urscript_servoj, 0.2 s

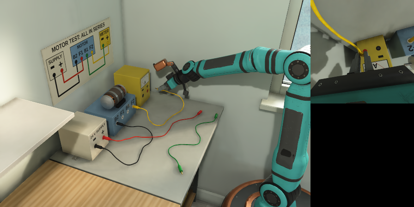R joints 28 -1 117 48 21 -59, 723 -282 92, 77 -11 -63, 14 99 0, 12. Camera 270 1042 854, 29 -80 -52, -94 -34 0
servoj([0.4841, -0.0112, 2.0381, 0.8369, 0.3610, -1.0227])
rq_move(227)

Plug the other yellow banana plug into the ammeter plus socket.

servoj([0.4944, 0.0182, 2.0018, 0.9104, 0.4215, -1.1497])
rq_move(255)
